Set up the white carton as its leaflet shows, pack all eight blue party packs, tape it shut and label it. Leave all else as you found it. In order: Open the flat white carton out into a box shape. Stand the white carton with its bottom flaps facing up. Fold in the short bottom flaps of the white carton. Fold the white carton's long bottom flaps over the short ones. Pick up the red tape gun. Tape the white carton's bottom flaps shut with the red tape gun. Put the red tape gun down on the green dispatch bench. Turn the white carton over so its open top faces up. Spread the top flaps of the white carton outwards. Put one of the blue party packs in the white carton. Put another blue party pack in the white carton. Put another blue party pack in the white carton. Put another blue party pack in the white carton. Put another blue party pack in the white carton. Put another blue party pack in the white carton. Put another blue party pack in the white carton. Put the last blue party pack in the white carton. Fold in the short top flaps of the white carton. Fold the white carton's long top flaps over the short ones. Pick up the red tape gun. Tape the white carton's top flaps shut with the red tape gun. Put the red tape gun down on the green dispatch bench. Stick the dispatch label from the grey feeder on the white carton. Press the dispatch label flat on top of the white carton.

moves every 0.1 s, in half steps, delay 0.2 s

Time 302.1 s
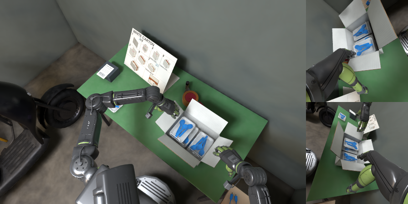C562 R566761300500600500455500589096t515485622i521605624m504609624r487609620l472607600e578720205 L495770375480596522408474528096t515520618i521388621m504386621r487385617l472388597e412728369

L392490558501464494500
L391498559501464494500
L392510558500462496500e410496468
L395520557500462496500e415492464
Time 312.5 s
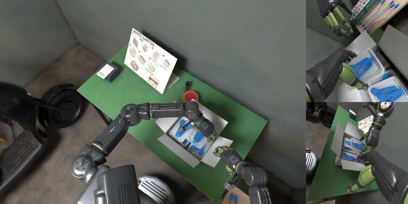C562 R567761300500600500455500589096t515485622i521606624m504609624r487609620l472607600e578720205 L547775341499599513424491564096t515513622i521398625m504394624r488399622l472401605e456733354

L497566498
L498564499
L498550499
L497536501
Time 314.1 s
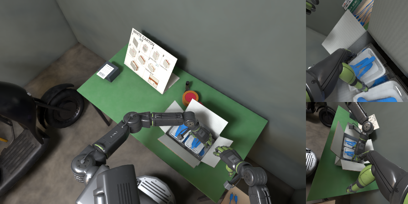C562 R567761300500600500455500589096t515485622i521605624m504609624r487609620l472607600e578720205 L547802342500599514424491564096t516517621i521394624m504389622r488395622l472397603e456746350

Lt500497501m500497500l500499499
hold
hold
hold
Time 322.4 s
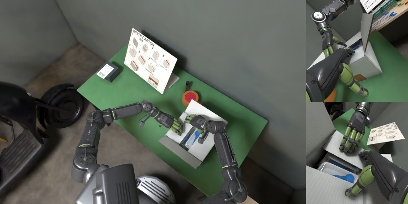C562 R542795357501600500429501570096t517479618i521615619m505616619r487616616l472613596e568745267 L505802359527595484419532549096t515525615i521381616m504379617r488380614l472385595e403759359

R512510484t500493497m499506496 L470426527503500506500t500491505i500513506m500513505r500513504l500512507
R515512483t499493496i500505497m499506496r500505497l499505496 L465404533505500507500t500492503i500512503m500513502r500513501l500510505
R515512483t497492494i500504497m499506496r500504497l499504496 L467390536507502508500t500487503m500512501r500512500l500510504e486436524
R517512482t497491493i500505496m500505495r500505496l499504496 L469386528507502508500t500489502i500513500m500513500r500513500l500509503
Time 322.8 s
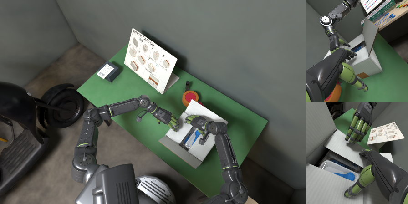C562 R543796355500600501429500570096t518475617i521620615m504623615r487621612l472617592e568746266 L500791363524596486417528549096t515514622i521396624m504394625r488395621l472401605e400754361

R517512482t495491490i500504496m500506495r500505496l499504496 L462408485506502510500i500511500m500512500r500512500l500503501
R517512482t497491489i500506494m500507493r500506495l499504495 L454436436506502510500t500491500i500510500m500510500r500506500l500503501
R516512481t499493490i500506494l499504495 L449468401506502510500t500489500m500505500r500504500
R515512483t500494493i500505496m500504497l499503496 L450488387504500509500t500497500i500501500m500501500
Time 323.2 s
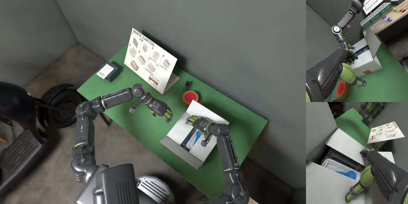C562 R546797353500600501429500570096t514468610i521626610m504630609r487627608l470622587e569746264 L492770364517598490416520551077t515502624i521411625m504410625r488411621l472410609e395742365

R511512485t502495495i500503498 L452500379504500509500t500494500i500504500m500503500e459484490
Rt503495495m500499501 L461508380504502509500t500500499i501500500m500501500
Rt504495495m500498502 L485528387504502509500t500494500i500502500m500502500
Rt504495495i501500500m500496503 L513554394504502509500t500499500i500498500m500499500
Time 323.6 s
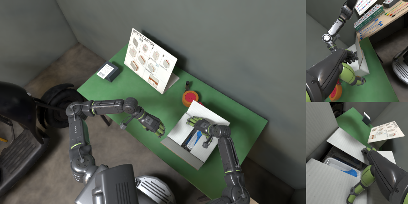C562 R547797352500600500429500570096t512465606i521631605m504635604r487631605l470624585e570746262 L481768340510599495415512552065t515494625i521416626m504414625r488413621l472412609e385738363

Rt505495495 L536570403504502509500t500499500
Rt505495496i501499501m500495504 L547578412504502509500i500499500
R505510491m500494505 L549578420505502507500
R505510491498502499500m500494505 L545570427506500506500
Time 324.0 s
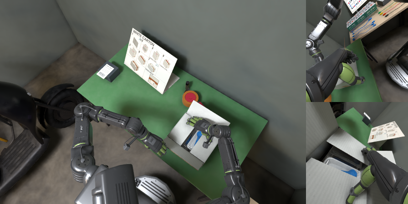C562 R548797352500600501428500570096t514463605i521631605m504635605r487631605l470623585e570746262 L484781319503600498416504553063t515492624i521414626m504414625r488413621l472412609e393743364

Rt503497497m500493504 L533554443504500505500
Ri500499501m500493505 L521536459
R502510492t502497498m499492505 L511518481502500501500
hold
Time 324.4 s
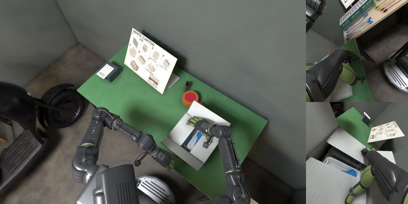C562 R548797352501600501429500570096t516463605i521630606m504633607r487631605l470624585e570746262 L493795305498600500416498554063t515492624i521414626m504414625r488413621l472412609e411754362

Rt502498498m499492504
Rt501498498 L498498499
Rm500493503
Rt501499499m500493503
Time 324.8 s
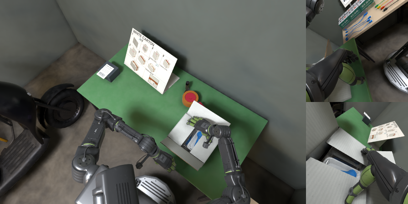C562 R548797352501600501429500570096t516462605i521630607m504631608r487631605l470624585e570746262 L494796304498600501416498554063t515492624i521414626m504414625r488413621l472412609e414756361

L501496498
R502514492 L513486498
R502518492t501499500m500495503 L526474499500498500500
R502518492 L532470500
Rt501500500 L532468505500498500500
Rm500496502 L536448521500498500500
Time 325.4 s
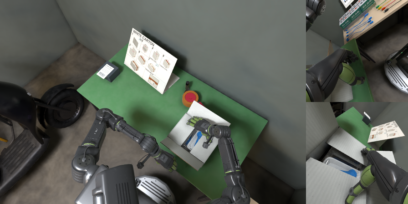C562 R548798352501600501429500570096t515463605i521630607m504629608r487631605l470624585e570747262 L496794304498600501415498553063t515492624i521414626m504414625r488413621l472412609e417755361

Rt500501500 L540428539
Rm500497502 L537432545
L532450540
Rt501501501 L534466541
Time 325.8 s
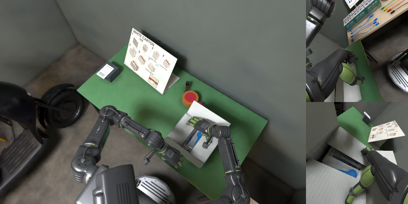C562 R548798352501600501429500570096t515463605i521630607m504629608r487631605l470624585e570747262 L504783309498600501415498552063t515492624i521414626m504414625r488413621l473412609e424749363

L535474543
Rm501497502 L535486543e512482503
Rm501498502 L532496540l498499500
L531504539
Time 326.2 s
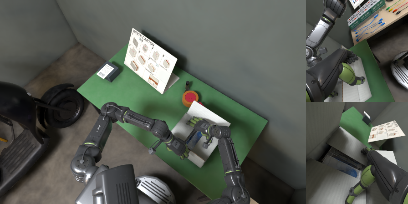C562 R548798351501600501429500570096t515463605i521630607m504629608r487631605l470624584e570747262 L511775318498600501415498553063t515492624i521414626m504414625r488413621l474412609e428743364

L530512536l497499500
L528520535501498498500
Rm500498501 L526526531
L520530525l496499500
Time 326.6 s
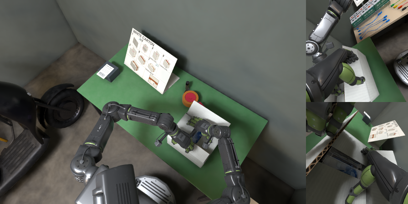C562 R548798351501600501429500570096t515463605i521630607m504629609r487631605l470624584e570747262 L518776326498600501415498553063t515492624i521414626m504414625r488413621l474412609e431742364

R501508494m500499501 L516532521
R503490495 L512534519
R505466496t500501501 L510532515l501500500
R507434500499500502500e510466503 L504520509r498500501
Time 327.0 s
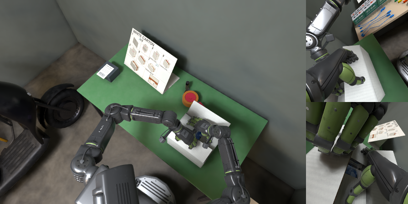C562 R548798351501600500429501570096t515463605i521630607m504630609r487631605l470624584e570747262 L523782332499600501415499552063t515492624i521414626m504414625r489414621l471411609e433745362

R508408502499502502500t500504505i500494505m500493506r500494505l502494507e511454509 Ll502501500
R512398503502514501500t500512510i500488510m500488510r500488510l502489511e515454495 L497504498
R520406498504528500500i500488509m500488509r500488510l502489511e518460481 L497504498r498500501
R531418495508542502500t500510507i500488509m500487509r500488509l501489509e521466468 L497510501
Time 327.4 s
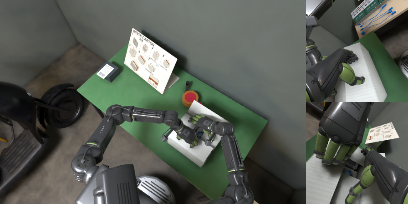C562 R550786352500600500429500571096t515464606i521629608m504628611r487630606l470623586e572740262 L525786334499600501415499552063t515492624i521414626m504414625r488414621l472411609e433746361

R536432498510552503500t500506504i500488508m500487507r500487508l500489508e519472463 L501516503
R543452509511558504500t500504503i500488507m500488505r500487506l500490507e515480467 L501518505
R548470521511558504500t500504502i500485505m500487502r500487504l500491506 L500516504
R553486533510558503500t500505503i500486503m500489501r500488501l500492504 L498516503
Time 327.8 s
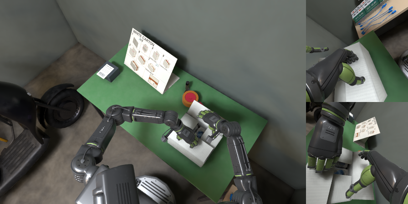C562 R556768352500600505453496588096t515477617i521614620m504612623r487614618l472609599e576733256 L526787334499600501415499552063t515492624i521414626m504414625r487414622l473412609e433747361

R554498543510556503500t500508504m500487500r500487500l500493504 L498516503m499500501r500499500
R552506546510554503500t500508504i500493500m500489500r500488500l500492504 L499516506r501500500
R548508544508548502500t500512504i500495500m500495500r500494500l500499501 L499514506
R536506533506538501500t500511502i500495500m500496500r500496500l501498501 L498512503
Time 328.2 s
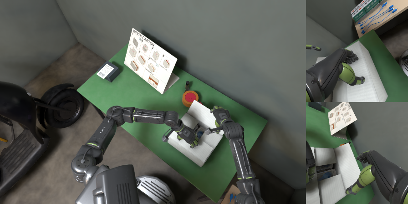C562 R568765358501599512494488599096t515483621i521597625m504597625r487598621l472598606e577731254 L526789335500600501415499552063t515492624i521414626m505414624r486414622l473412609e434748361

R524504523504526500500t500509501i500495500r500498500l500497501
R512502512503514499500t500508501i500499500m500499500 Lm499499501
Ri500496500m500498500l500497501
Rt500505500i500499500m500500501 Li498500500r500500499
